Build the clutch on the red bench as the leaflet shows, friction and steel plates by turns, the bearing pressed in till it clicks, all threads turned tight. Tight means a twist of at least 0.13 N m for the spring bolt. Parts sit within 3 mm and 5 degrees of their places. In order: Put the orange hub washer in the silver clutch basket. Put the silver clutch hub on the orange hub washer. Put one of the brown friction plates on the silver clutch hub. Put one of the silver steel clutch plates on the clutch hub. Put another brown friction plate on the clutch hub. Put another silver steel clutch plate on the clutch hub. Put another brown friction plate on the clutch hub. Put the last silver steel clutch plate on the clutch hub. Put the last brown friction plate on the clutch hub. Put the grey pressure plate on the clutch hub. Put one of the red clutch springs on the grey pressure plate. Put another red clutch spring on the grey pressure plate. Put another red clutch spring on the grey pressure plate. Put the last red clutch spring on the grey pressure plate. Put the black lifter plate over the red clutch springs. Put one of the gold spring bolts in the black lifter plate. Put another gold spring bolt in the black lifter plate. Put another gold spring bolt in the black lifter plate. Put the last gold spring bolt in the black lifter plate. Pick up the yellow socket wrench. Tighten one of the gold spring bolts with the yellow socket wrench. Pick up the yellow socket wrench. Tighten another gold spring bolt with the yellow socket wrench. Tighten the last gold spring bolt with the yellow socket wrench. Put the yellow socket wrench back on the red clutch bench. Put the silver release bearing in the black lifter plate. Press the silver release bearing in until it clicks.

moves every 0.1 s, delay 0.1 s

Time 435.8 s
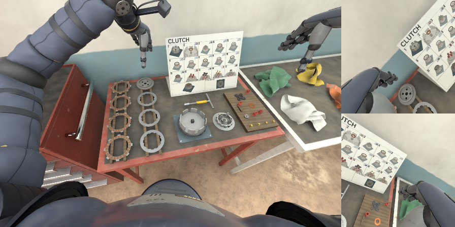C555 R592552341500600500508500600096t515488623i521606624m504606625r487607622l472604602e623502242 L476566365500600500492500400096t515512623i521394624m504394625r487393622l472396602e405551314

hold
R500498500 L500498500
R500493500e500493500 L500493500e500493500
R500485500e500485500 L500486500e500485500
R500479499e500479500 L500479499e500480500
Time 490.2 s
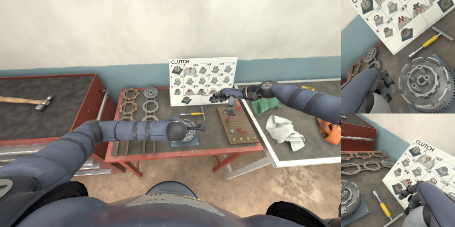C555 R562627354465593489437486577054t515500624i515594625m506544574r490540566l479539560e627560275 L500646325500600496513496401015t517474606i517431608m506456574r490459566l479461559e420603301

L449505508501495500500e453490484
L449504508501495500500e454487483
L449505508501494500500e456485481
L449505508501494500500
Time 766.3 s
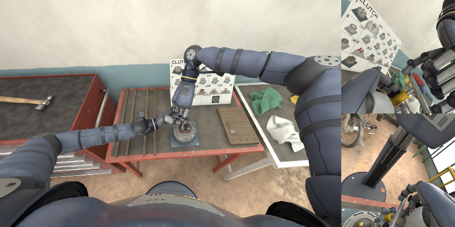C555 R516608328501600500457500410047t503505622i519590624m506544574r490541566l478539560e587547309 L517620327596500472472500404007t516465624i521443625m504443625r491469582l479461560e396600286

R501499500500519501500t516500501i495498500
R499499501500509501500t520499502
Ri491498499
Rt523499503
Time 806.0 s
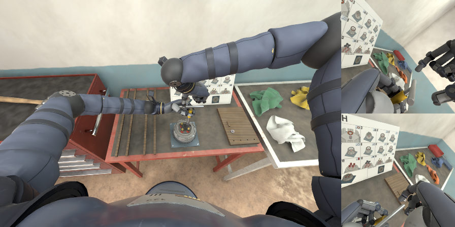C555 R523601337500600500575500566046t515505623i515589624m506544574r490541566l478539560e579526308 L524619335577500436436500423004t515462624i521443626m504443626r491469582l479461559e415579314

R501500499500449500500e540496484
R501500499500449501500
R500500500500449501500e546500476
R500500500500449501500
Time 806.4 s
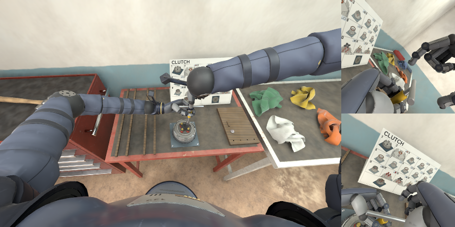C555 R522601337500600499509501600046t515505623i515589624m506544574r490541566l478539560e596525301 L524619335577500436436500423004t515462624i521443626m504443626r491469582l479461559e415579314

R500499500501451501500
R501500500501454501500e530504478
R501501500500458500500e518494483
R500500500499463501500
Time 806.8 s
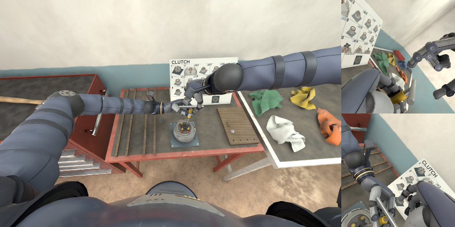C555 R522601336501600500444501583047t515505623i515589624m506544574r490541566l478539560e608526292 L524619335577500436436500423004t515462624i521443626m504443626r491469582l479461559e415579314

R499499501499467501500
R500499502500469501500
R500500501501469501500e510529501
R500501500500468501500e511546504
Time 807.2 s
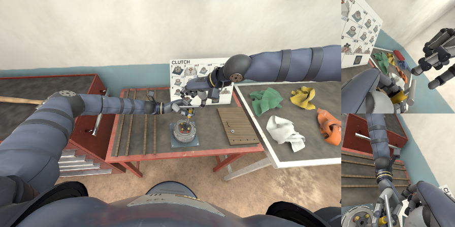C555 R522600337500600500412500548047t515505623i515589624m506544574r490541566l478539560e612531290 L524619335577500436436500423003t515462624i521443626m504443626r491469582l479461559e415579314

R501501500500466500500e505549507
R501500501500461500500e495549512
R500500500500454500500
R499501500500450500500
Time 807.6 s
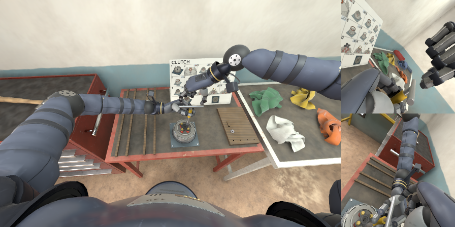C555 R523601336500600499400500493047t515505623i515589624m506544574r490541566l478539560e610550295 L524619335577500436436500423003t515461624i521443626m504443626r491469582l479461559e415579314

R499500500501449500500
R499505500500463500500
R499513500500483500500
R500518500
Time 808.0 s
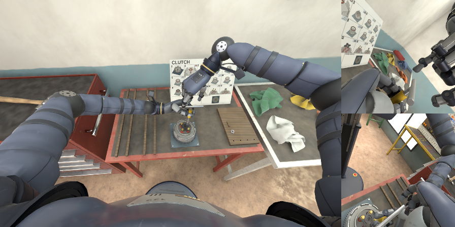C555 R522603336499600499417499444047t515505623i515589624m506544574r490541566l478539560e601555302 L524619335577500436436500423003t515461624i521443626m504443626r491469582l479461559e415579313

R502518500500501499500e501504499
R501512500500516499500e512500492
R500505500500536499500e526496482
R500500499500533500500e525494482
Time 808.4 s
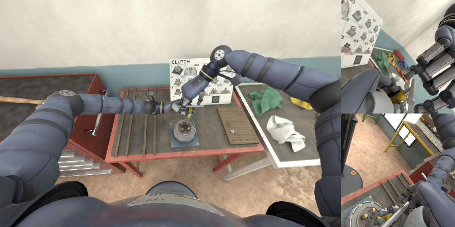C555 R523609336500600499406500466047t515505623i515589624m506544574r490541566l478539560e605556299 L524619335577500436436500423003t515461624i521443626m504443626r491469582l479461559e415579313

R500499499501516501500t499499500
R500499500
R499499501
hold
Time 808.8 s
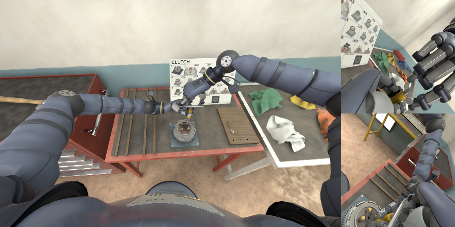C555 R523608337500600500402500480047t512504623i515589624m506544574r490541566l478539560e608555297 L524619335577500436436500423003t515462624i521443626m504443626r491469582l479461559e415578314

Rt502500500i499500501
hold
R501499499
Rt503501500
